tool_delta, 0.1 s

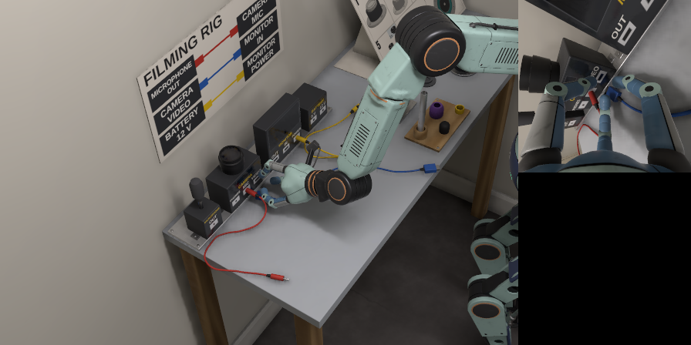R -95 1265 1155, -70 48 52, 38 88 -29, 27, tips 0 -22 146, 19 11 147, -18 11 146. Base. Camera 1309, -7 73 68, 100 9 0

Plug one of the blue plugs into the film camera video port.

R500502504503500499508t500497500i503502500m495502501 B500500500
